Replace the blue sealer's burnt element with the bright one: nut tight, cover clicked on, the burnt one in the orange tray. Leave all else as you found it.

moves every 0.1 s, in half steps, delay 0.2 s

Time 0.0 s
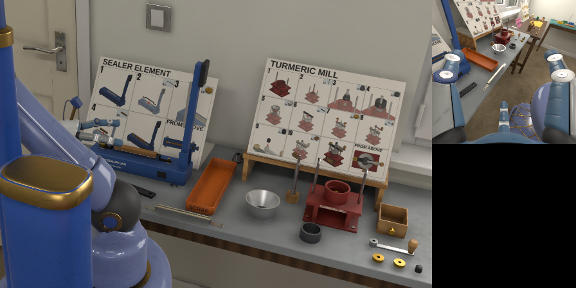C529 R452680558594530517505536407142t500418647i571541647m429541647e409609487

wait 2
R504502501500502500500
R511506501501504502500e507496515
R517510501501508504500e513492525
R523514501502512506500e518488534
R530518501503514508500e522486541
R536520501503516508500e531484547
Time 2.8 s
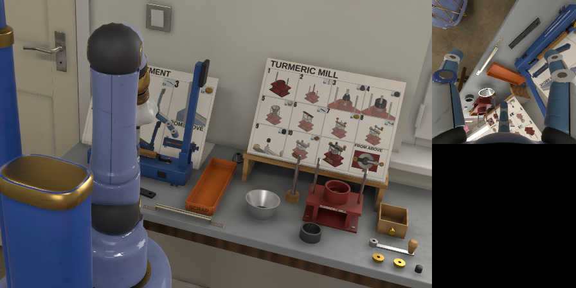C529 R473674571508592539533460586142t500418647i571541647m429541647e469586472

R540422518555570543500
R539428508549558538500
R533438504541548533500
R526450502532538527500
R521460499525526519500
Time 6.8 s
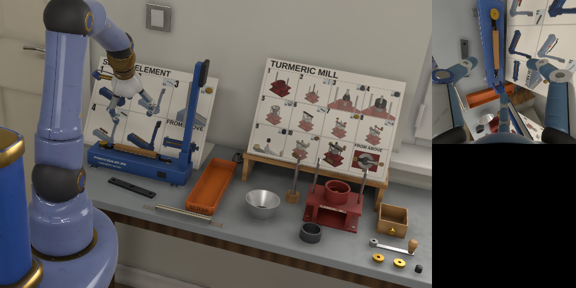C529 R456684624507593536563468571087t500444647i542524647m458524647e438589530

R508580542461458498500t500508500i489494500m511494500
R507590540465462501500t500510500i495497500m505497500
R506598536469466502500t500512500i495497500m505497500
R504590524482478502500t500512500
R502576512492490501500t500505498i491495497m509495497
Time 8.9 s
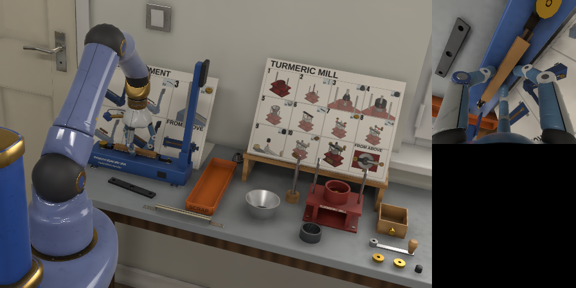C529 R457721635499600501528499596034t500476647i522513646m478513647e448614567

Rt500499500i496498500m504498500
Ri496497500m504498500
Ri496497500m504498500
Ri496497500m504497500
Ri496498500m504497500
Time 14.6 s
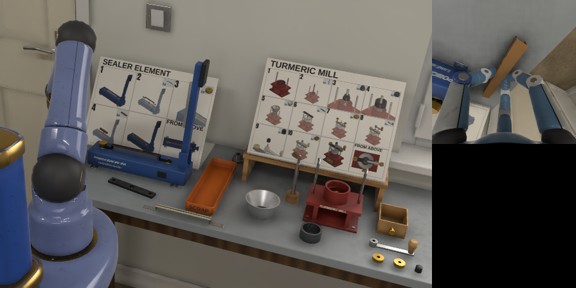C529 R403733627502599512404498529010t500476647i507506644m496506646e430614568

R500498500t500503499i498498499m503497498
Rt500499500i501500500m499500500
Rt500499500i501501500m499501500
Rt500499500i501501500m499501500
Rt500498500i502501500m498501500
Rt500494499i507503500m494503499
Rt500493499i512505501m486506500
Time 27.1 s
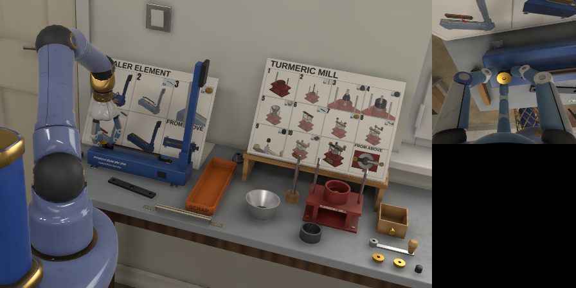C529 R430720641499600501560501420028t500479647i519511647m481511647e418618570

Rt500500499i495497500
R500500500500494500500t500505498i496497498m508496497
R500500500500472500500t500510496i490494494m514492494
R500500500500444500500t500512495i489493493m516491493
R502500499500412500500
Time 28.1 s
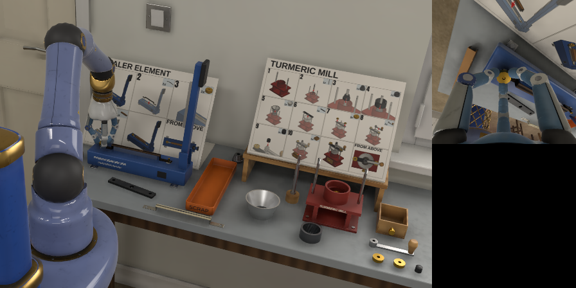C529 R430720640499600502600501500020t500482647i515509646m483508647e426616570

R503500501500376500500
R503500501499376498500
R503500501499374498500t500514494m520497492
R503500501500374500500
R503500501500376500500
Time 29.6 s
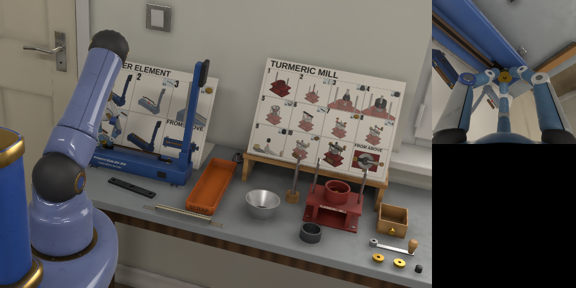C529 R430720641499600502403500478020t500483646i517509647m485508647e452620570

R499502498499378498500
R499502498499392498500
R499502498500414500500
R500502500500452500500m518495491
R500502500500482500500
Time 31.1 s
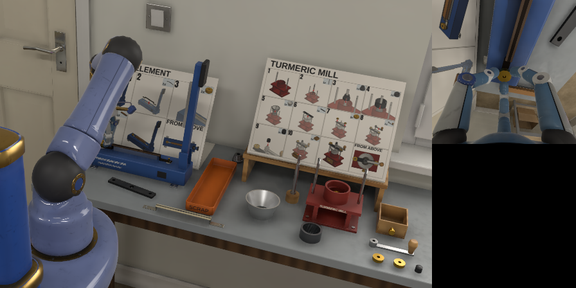C529 R430718640499600502431501428025t500481647i519510647m483510647e456621570

R498498501498624501500t500498500i500500501m498501500
R500500500500624500500m499500500
R500498500500622500500t500499500i499500500
R500498500501624502500
R500500500501624502500
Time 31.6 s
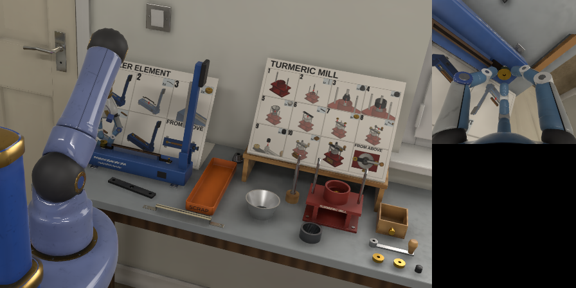C529 R430717641499600502405499531030t500478646i520511647m480512647e447617569

R500500500501624502500
R502498499500624500500
R502498499500624500500
R500498500501624502500
R500500500501624502500
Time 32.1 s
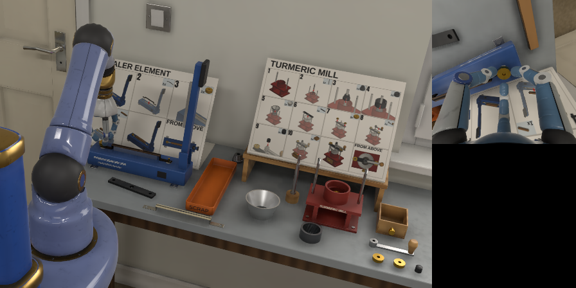C529 R430717641499600501487498599030t500477646i520511647m480512647e438615569

R500500500501622502500
R500500500501624502500
R500498500500624500500
R500498500500624500500
R499498498501622502500
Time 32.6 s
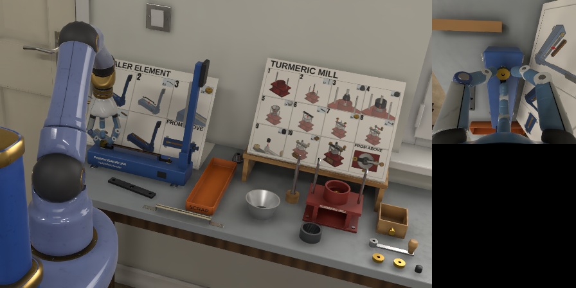C529 R430717641499600501584500555030t500477646i520511647m480512647e430615569

R499500498501622502500
R500504500501624502500e475506500
R500508500500622500500
R502512499500606500500
R500512500500584500500
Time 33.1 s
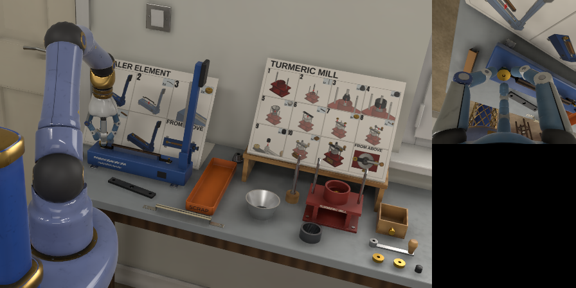C529 R430718641499600501586502449030t500477646i520511647m480512647e422616569

R500510500500550500500
hold
R500500500500502500500
hold
Rt500502500i498499500m502498500
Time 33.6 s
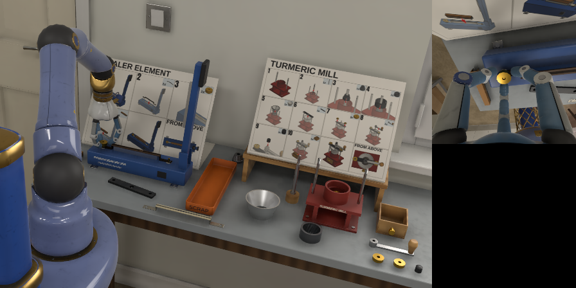C529 R430720641499600501560502420030t500477646i520511647m480512647e419618570

Rt500505500i496497500m504497500
Ri496497500
R500500500500498500500t500505500i495497500m500500499
Rt500499500i495498500
R502500499500498500500t500504498i494497497m508496497
R500500500500494500500t500509496i490494494m514492495
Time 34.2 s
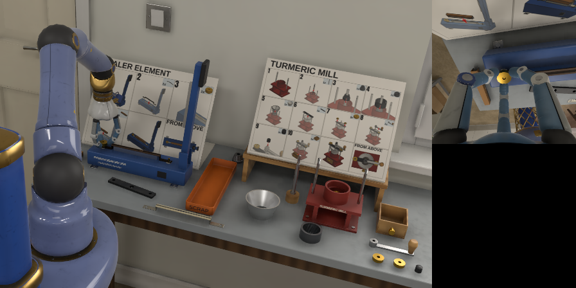C529 R430720641499600501560502420024t500481647i516509647m481511647e419618570

R500500500500472500500t500510495i490494493m514492494
R500500500500444500500
R500500500500412500500t500509496m513494494
R502498499499390498500t500510496i488492494m515493493
R502498499501378497500t500511495i486491492m516493492
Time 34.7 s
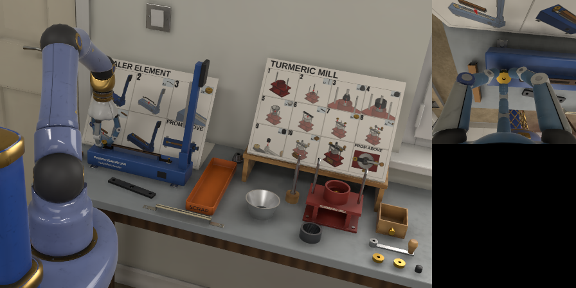C529 R430720641499600501585502448021t500482646i515509646m482509646e422617570

R502500499500376500500t500513494i485491491m517492491
R502500499500376500500
R503500501500376500500m517492492
R503498501499374498500
R503500501499376498500
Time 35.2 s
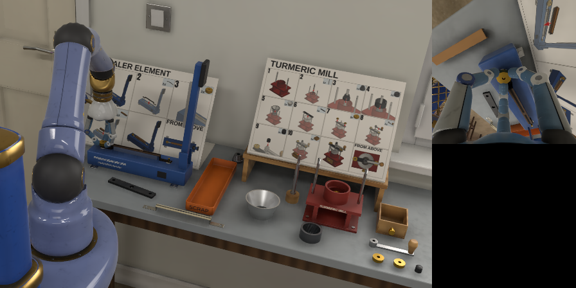C529 R430720640499600501584500554020t500482646i515508646m483508646e430616570

R503500501500376500500m517495493
R503500501500376500500
R503500501500376500500
R501500502500376500500
R501500502500374500500
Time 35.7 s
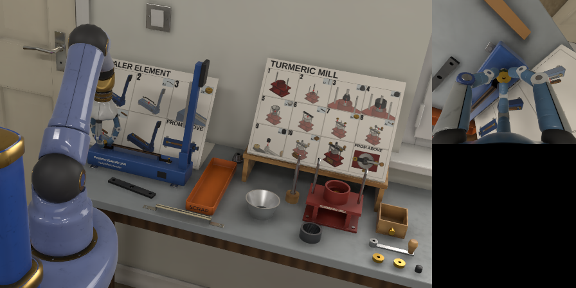C529 R430720640499600501489499599020t500482646i516508646m484508646e439616570

R501500502499376498500
R501500502499374498500
R500500500500376500500
R500500500500376500500i483492491m514493492
R500500500499376498500
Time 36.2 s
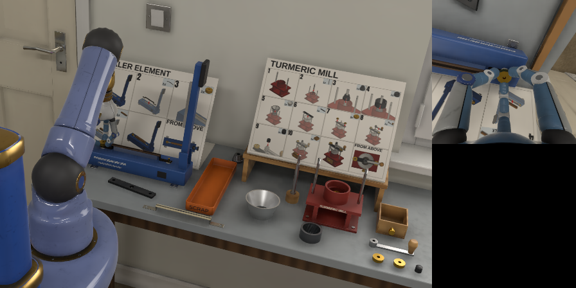C529 R430720640499600501406499533020t500482646i517508646m485509646e447618570

R500502500499374498500
R500502500500376500500
R500500500500376500500
R500500500499378498500e537522504
R500500500499394498500
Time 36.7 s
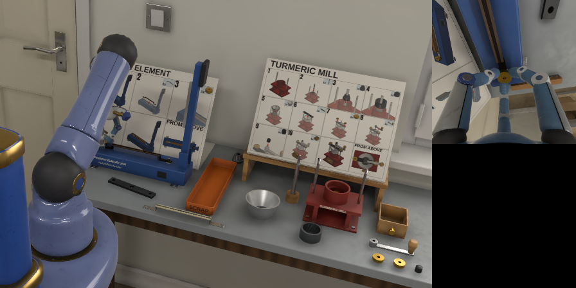C529 R430719640499600501429500429020t500483646i516509646m484509646e456622571

R500502500500414500500
R500500500500450500500i483490490m516492492
R500500500
hold
Rt500508496i488493494m511495495
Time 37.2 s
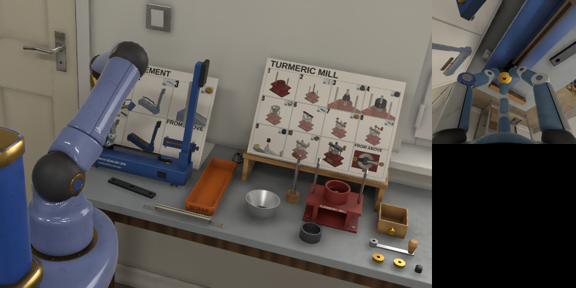C529 R430719641499600501484501401020t500483646i516509646m484509646e461625571

Rt500506498i491494496m508496497
Rt500502499i497498499m503499499
R500498500500508500500t500499500i500501500m500500499
R500494500500530500500i501501500m499500500
R500490500500556500500t500499500i501501500m499501500
R500488500501588502500t500498500i501501500m498501500
R500488500501612502500i501501499m499501500
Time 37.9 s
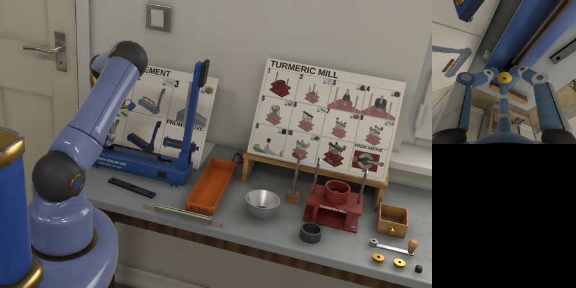C529 R430719641499600501470501405024t500481646i518510647m482510646e459624571

R500492500500622500500
R500496500500622500500t500499500
R500498500501624502500t500499500i501500500m499500500
R502498499501624502500t500499500
R502500499500624500500t500499500i501501501
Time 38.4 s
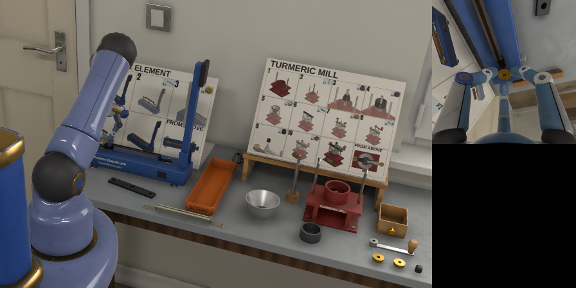C529 R430717641499600502403500476028t500479646i519511646m481511646e451618569

R500500500500624500500t500499500
R500500500501624502500m500501500
R500498500501624502500
R500498500501624502500
R500498500501624502500
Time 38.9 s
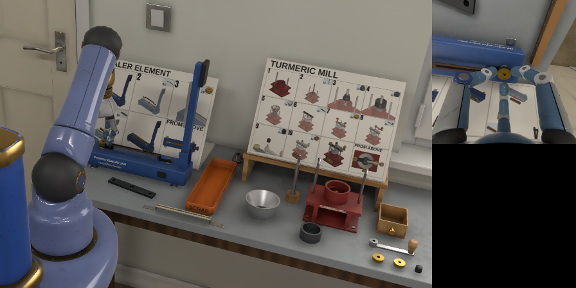C529 R430717641499600502436498577030t500477646i520512647m480511646e443616569

R502500499501624502500
R500500500499624503500
R500498500499624503500
R500498500500624500500
R500498500500624500500
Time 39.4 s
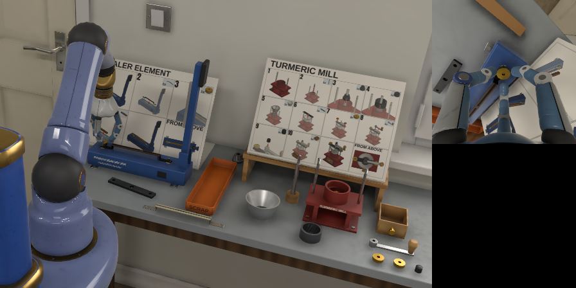C529 R430717641499600501542499591030t500477646i520512647m480512646e434615569

R499500498500624500500
R502500499500624500500
R500500500501624502500
R500502500501624502500
R500506500500620500500
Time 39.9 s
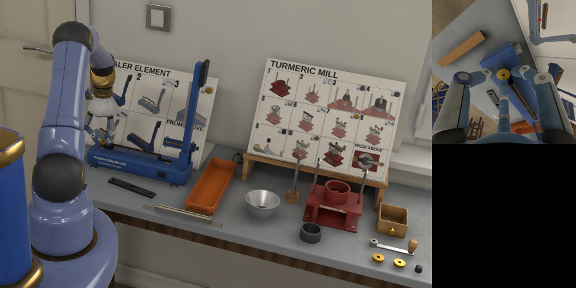C529 R430717641499600501600501502030t500477646i520512647m480512646e426615569

R500512500500606500500
R500514500500584500500
R500510500500548500500
R500504500500518500500
hold
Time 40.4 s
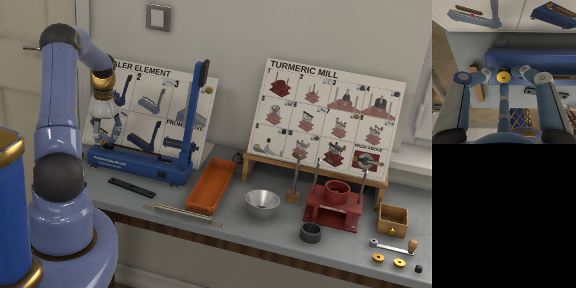C529 R430720641499600501562502422030t500477646i520512647m480512646e419618570

hold
Rt500502500i497498500m502498500
R499500498502498499500t500505500i495497500m504497500
hold
R500500500500498500500t500505500i495497500m499500500
Rt500501499i498499499m502499499
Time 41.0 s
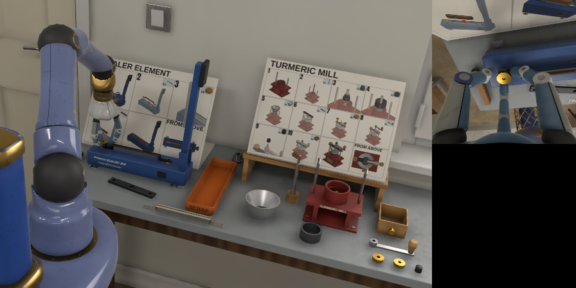C529 R430720640499600502560502420025t500480647i517510647m481511647e419617569

R500500500500494500500t500505497i493496496m509495496
R500500500500470500500t500509496i489493493m515492493
R500500500499444498500i489493494
R500498500499412498500m513493494
R502498499499390498500t500509496i488492494m515492493
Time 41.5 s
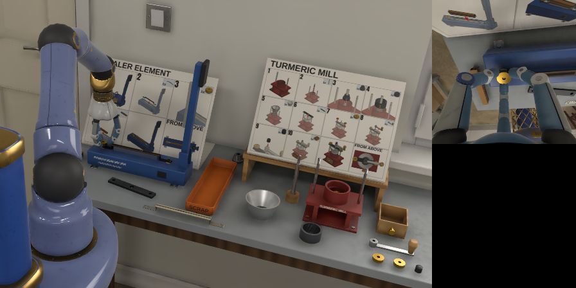C529 R430720641499600501571502429021t500482646i515509646m482510647e420617570

R502498499500378500500t500511495i486491492m516492492
R502498499500376500500t500512494i485490491m517492491
R502500499500376500500
R502500499499376498500
R503498501499376498500
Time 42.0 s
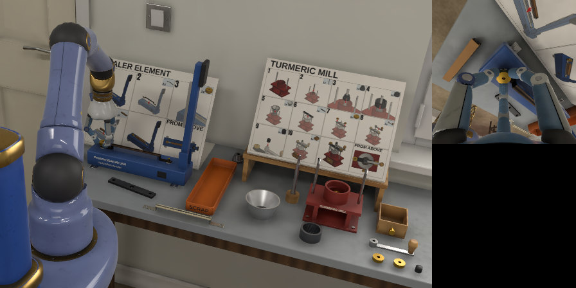C529 R430720640499600501597501523021t500482646i515509646m483509646e429616570

R503500501499376498500e542502500
R503500501500376500500
R502500499500376500500
R502500499499376498500
R503500501499376498500
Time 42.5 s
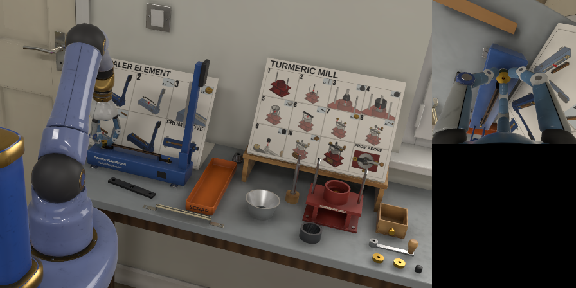C529 R430720640499600502522499598021t500481646i515508646m483509646e438616570

R503500501499376498500
R503500501500376500500
R503500501500374500500
R503500501499376498500
R501500502499376498500
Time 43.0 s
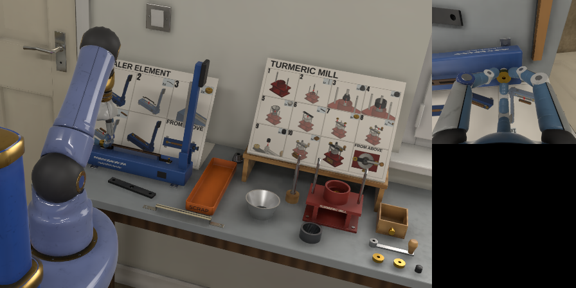C529 R430720640499600502422498562021t500482646i516509646m484509646e447618570

R501500502499376498500
R501500502500376500500
R501500502500376500500
R500500500500376500500
R500500500499378498500
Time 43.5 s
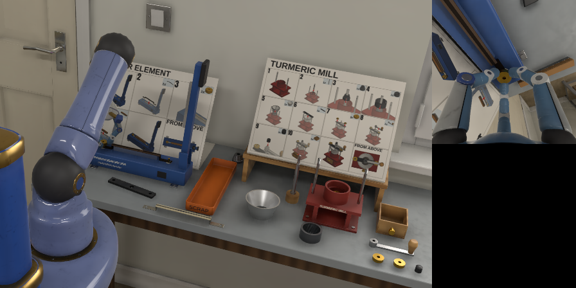C529 R430719640499600501410500456021t500482646i516509646m484510646e455621571

R500500500499394498500
R501500502500416500500
R500500500500452500500
R500500500500482500500
hold
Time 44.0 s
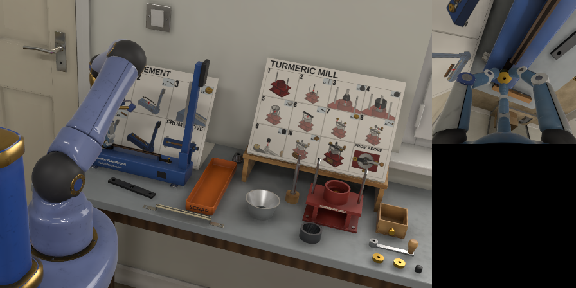C529 R430719640499600501481501402021t500483646i516509646m484510646e461625571

Rt500508497i488492494m511495495
Rt500506498i491494496m508496497
R500500500503502501500t500502499i497498499m503498499
R500498500501508502500t500500499i501500500m500500499
R500494500500530500500t500499500i501500500m499500500
R501490502500556500500t500499500i501501500m499500500
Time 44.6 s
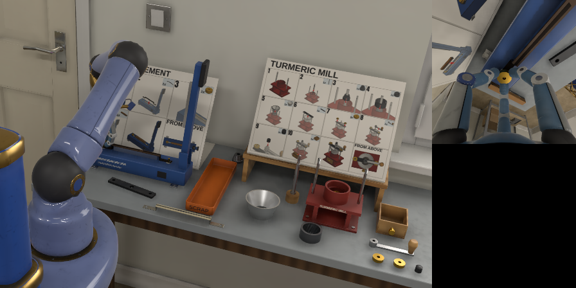C529 R430719640499600502483502402022t500482646i516510647m483510647e461625571

R500488500500588500500t500498500i501501500m499501500
R500488500501612502500i500501499
R500492500501622502500i501501500e475482496
R500496500500624500500i501501500e476486498
R502498499498624501500t500499500i502501500m499500500
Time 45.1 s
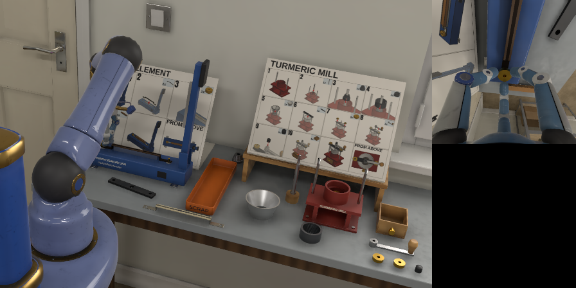C529 R430717641499600502423500436027t500479646i518511647m481511646e455620570

R500498500501624502500t500498500
R500498500501624502500i501500500
R499500498501624502500t500499501
R500500500500624500500
R502500499500624500500
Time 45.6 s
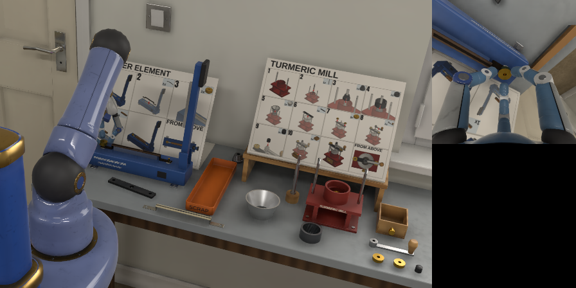C529 R430717641499600502409498541030t500477646i520512647m480511646e447617569

R500498500501624502500
R500498500501624502500
R500500500501624502500
R500500500501624502500
R500498500501624502500
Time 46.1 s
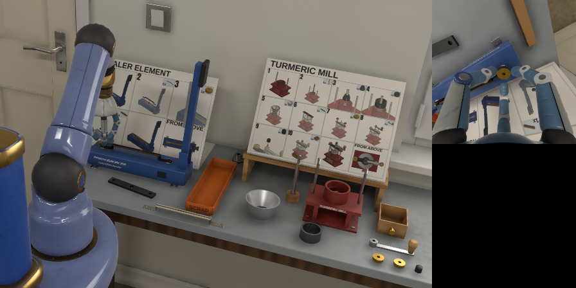C529 R430717641499600502498498600030t500477647i520511647m480511646e439615569

R500498500500624500500
R500500500500624500500
R499500498501624502500
R501498497501624502500
R502498499501622502500
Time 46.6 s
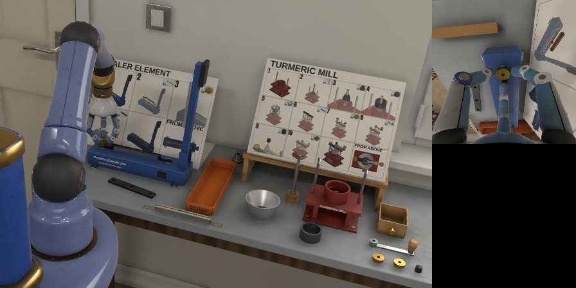C529 R430717641499600501589500545030t500477647i520511647m480511646e430615569

R500502500500622500500
R500508500500622500500
R500512500500606500500
R500514500501584502500
R500510500501550502500
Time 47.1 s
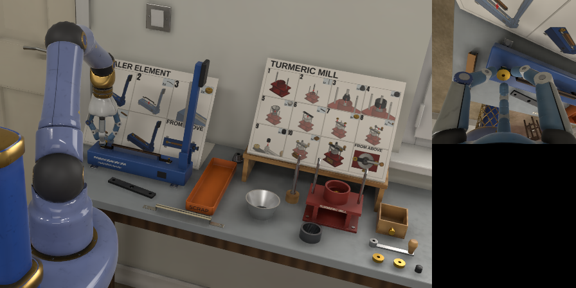C529 R430718640499600501581501441030t500477647i520511647m480511646e422616569

R500504500
hold
hold
Rt500504500i498499500m502499500
Rt500506500i496497500m504498500
R500500500499498498500t500506500i496497500
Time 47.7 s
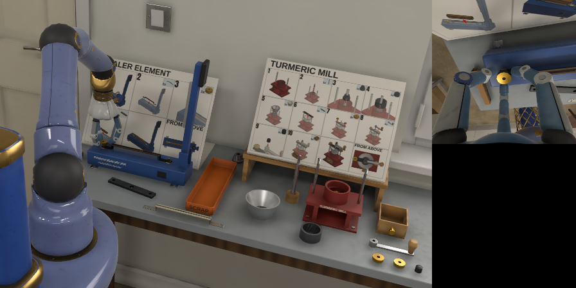C529 R430720641499600501560502420030t500477647i520511647m480512646e420617570

Rt500506500i495497500m499500500
R502500499500498500500t500500499i498499500m499500500
R502500499500494500500t500506497i493497497m508495497
R502500499500472500500t500510495i489493494m515492494
R500500500500444500500t500512495
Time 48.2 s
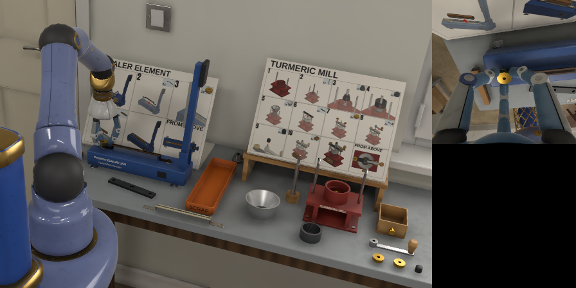C529 R430720641499600501561502421024t500481647i516509647m480511647e420617570

R500500500500412500500t500511495i490493494
R500500500499388498500t500512495i489492494m514493493
R502500499499378498500t500513494i487491492m516492492
R502500499500376500500t500514493i486490491m517491490
R502500499500376500500m517491491
